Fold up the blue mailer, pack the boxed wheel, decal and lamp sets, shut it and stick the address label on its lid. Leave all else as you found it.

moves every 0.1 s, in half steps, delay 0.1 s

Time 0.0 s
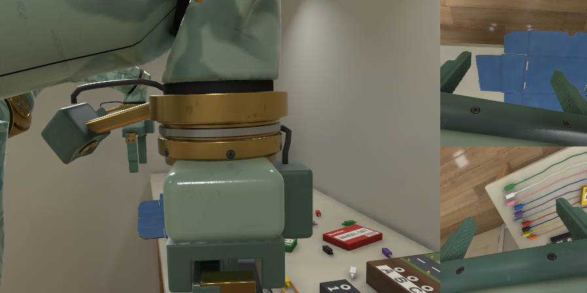C508 R498541297500600500499500600110e437504264 L446545489501600500499500600110e380477517

hold
R498492501e497486499 L498492501e501468489
R497476499e492458501 L498476501e501420472
R497458499e488440502 L497460499e503394463
R497456499e491440505 L497456499499500498500e505402465
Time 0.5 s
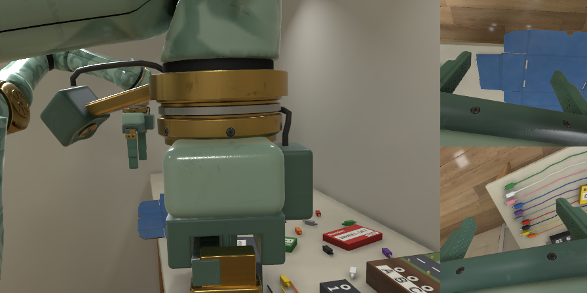C508 R498537297500600500499500600110e436500264 L446541490501600500499500600110e380468514

R498464501e492448507 L500462500e506420473
R503478501e496462506 L501476502e511442482
Re499482503 L501492502500500500500e511468488
L500500500
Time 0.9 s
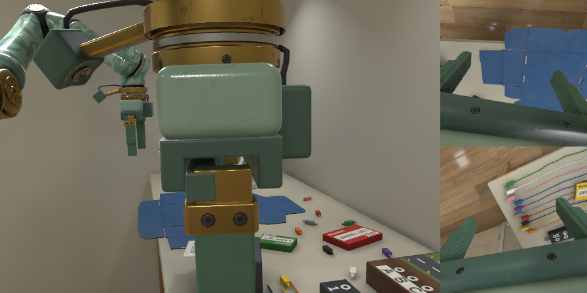C508 R498530297500600500499500600110e435488266 L446535490501600500499500600110e382450508

hold
hold
hold
B500501500
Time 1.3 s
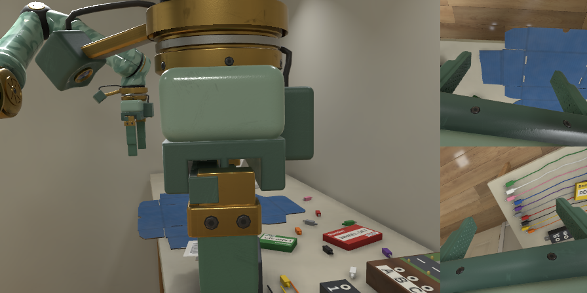C508 R498531297500600500499500600110e435488266 L446535489501600500499500600110e382449508

B500505501
B500510502
B501517503
B501523505
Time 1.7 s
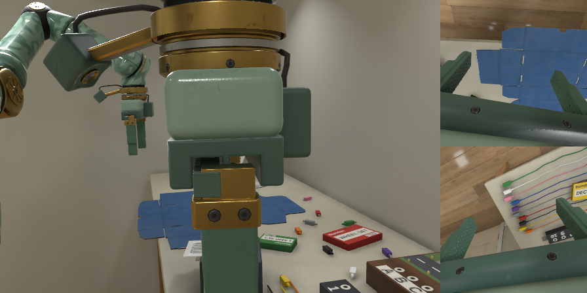C508 R499531301500600500498500600110e435488268 L445535493501600500498500600110e382449510

B501529506
B501535507
B501540508
B502544509
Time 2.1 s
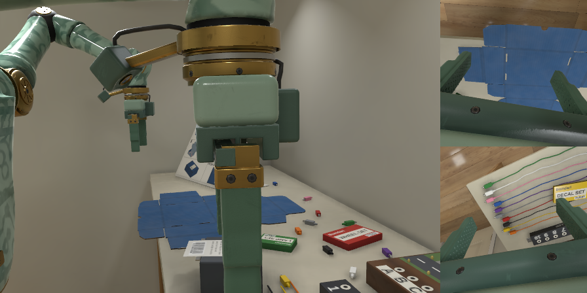C508 R500531317500600500497500600110e437488282 L443535508501600500496500600110e380449523

B502548509
B502552510
B502555511
B501557511
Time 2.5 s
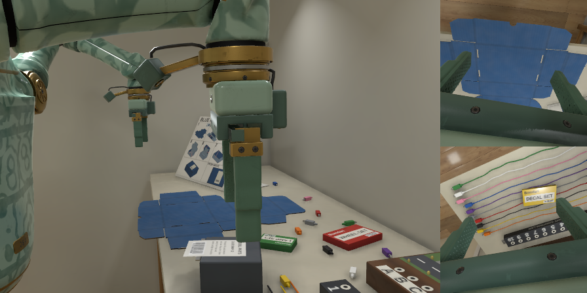C508 R503531343500600500494500600110e440488305 L440535533501600500493500600110e376449544

B501559512
B502561512
B502561512
B502560512
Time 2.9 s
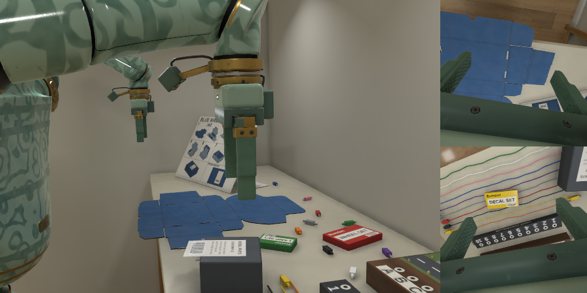C508 R504531375500600500490500599110e443488334 L435535562501600500490500599110e370449570

B502559512
B502557511
B502556511
B502552510
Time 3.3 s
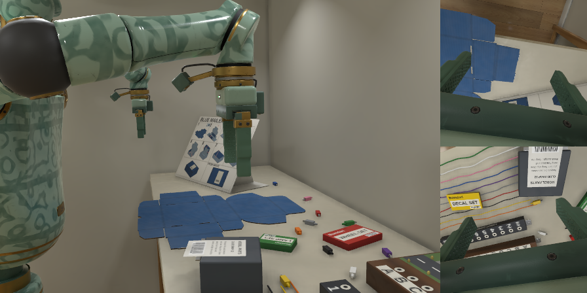C508 R505531406500600500486500599110e445488363 L429535590501600500486500599110e364449597

B501548509
B501544509
L499498498 B501540508
B501534507
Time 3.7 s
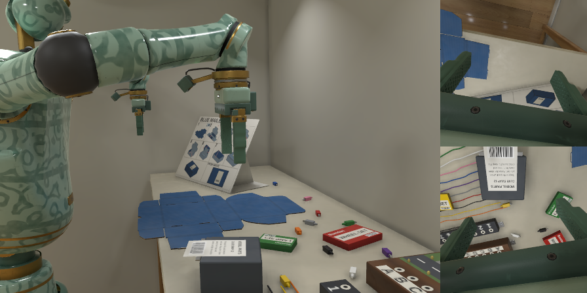C508 R504531431500600500484500599110e446488387 L423535613501600500483500599110e358449618

B501529506
B501524505
B501518503
B501510502
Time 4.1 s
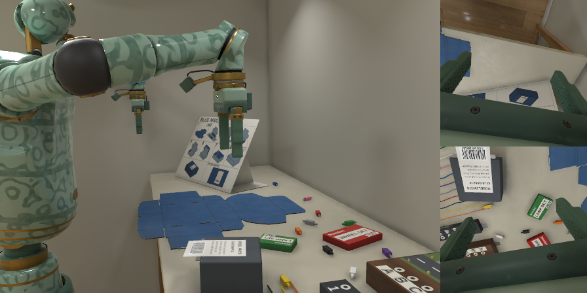C508 R503531445500600500482500598110e446488402 L419535626501600500482500598110e354449632

B500505501
hold
hold
hold
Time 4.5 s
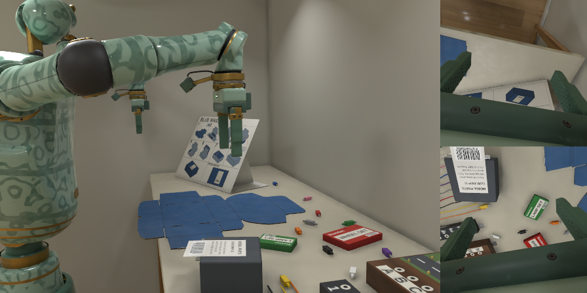C508 R503531447500600500482500598110e446488405 L419535628501600500482500598110e353449635

hold
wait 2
R487510519501492502487 L515504482483500487500
R473522540501482502465 L534510462463500470497
R459530560499472503500 L550514441448500458500
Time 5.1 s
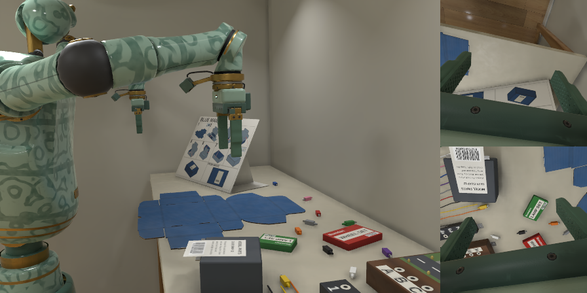C508 R502532449499600500479499598104e446488406 L420535626505600495482506598110e351452636

R450536571499466504479 L568514425436500452500
R447540574499464504500 L581514412432502453500
R446540573499464504478 L586516409436506458496
R445538569499462503500 L584520409446512463500
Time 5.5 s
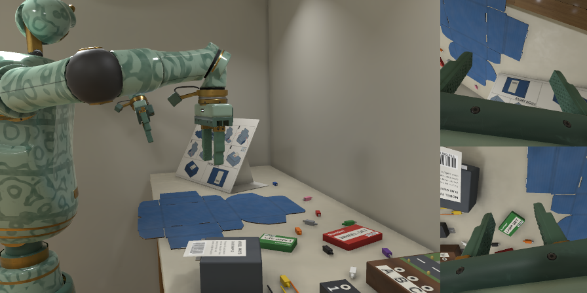C508 R493540463497600499457500590054e449492408 L434538610535581452492553584107e345476646

R442538567501462502479 L579522413457516466500
R438536569501460502500 L571522416470522466500
R438534567500460500489 L564522420485528467497
R435534566500460500500 L564526418497532472500
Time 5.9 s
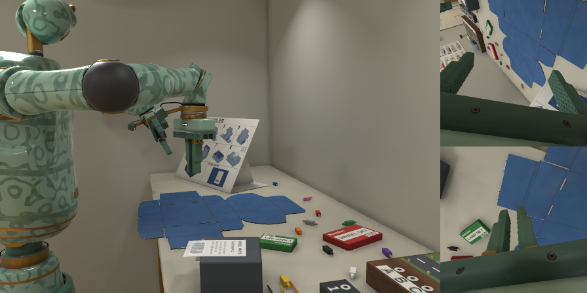C508 R480548479496600497432500574011e453496415 L451543591543549424519577561103e358504651

R435532564500458500500 L562530414506534475500
R432532562502456499500 L563538410518538477500e613576454
R430532561501456497500 L562544406529542480500e627552446
R429530559501456497500 L559548409542548480500
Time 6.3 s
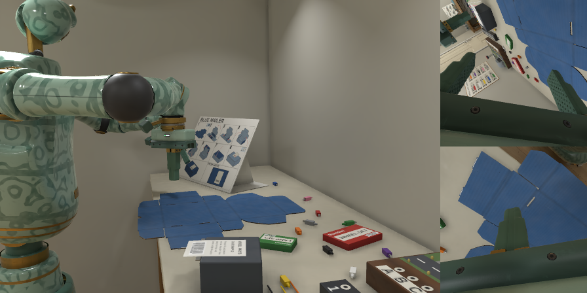C508 R466556494498600496412501548000e458501424 L465550572530544416549569554100e380527643

R426530558503456497500e512538557 L554552415554552480500
R425530554503456497500e509542558 L546548428563552479500
R425530552504458499500 L540544443568552478500
R422534551504466501500 L536542461570552477500
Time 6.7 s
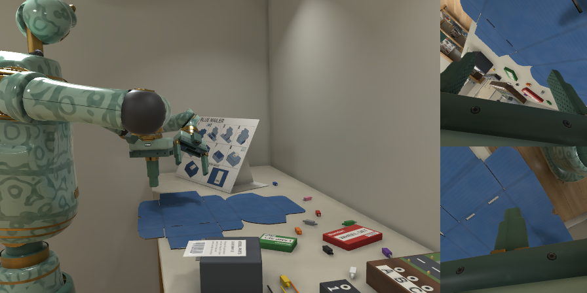C508 R450563507502600497401503516000e461509438 L476560552508570429578539548100e409529627

R423534546503474503500 L532538475568550478500
R435530538504482505500 L525528487558540483500
R449522530504488505500 L520518496546530487500
R470512516 L510510499527518491500
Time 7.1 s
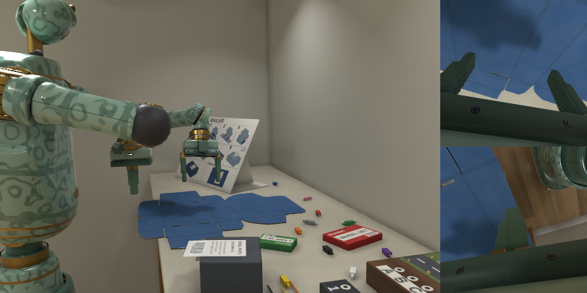C508 R434570517501600499400501494000e461516451 L483569545502595468596506526100e427522610

L503504501509506497500
L501500502
hold
R501506497500498500500 L501506497
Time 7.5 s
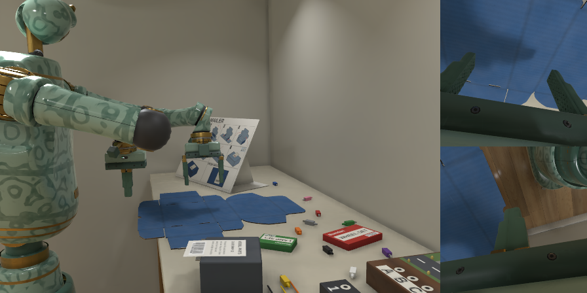C508 R431572519500600500400500492000e461518454 L485570545504598480598500518100e429520606

R508542491e486542482 L510544492500498500500
R512578486e475570468 L517582488500496500500
R510580486e472568471 L513588489
R506564494 L506572494
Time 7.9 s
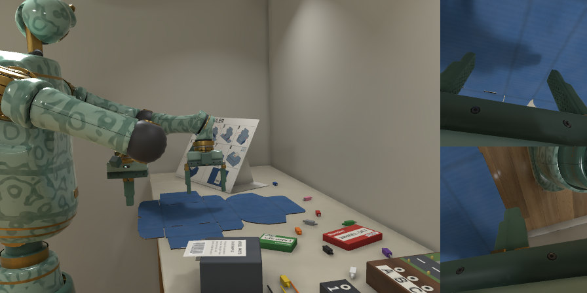C508 R432581518500600500400500491000e458526450 L487580544504598480598501520100e429525601

R502548499 L500550500
R500536500 L498528501
R502518499 L498516501
R502506499
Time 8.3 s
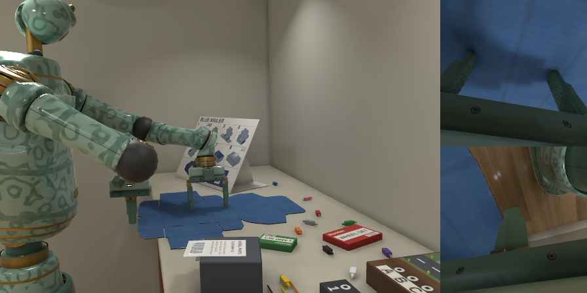C508 R433592517500600500400500491000e453534448 L488589543505598479598500520100e428530598

L498516501
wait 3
R503498501
hold
hold
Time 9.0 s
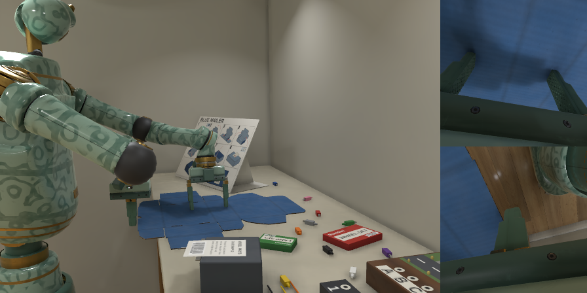C508 R433593517500600500400500491000e453535448 L488590543505598480598500520100e428530598

hold
R509496503
R516494503 L500514500
R513496502
R511498503
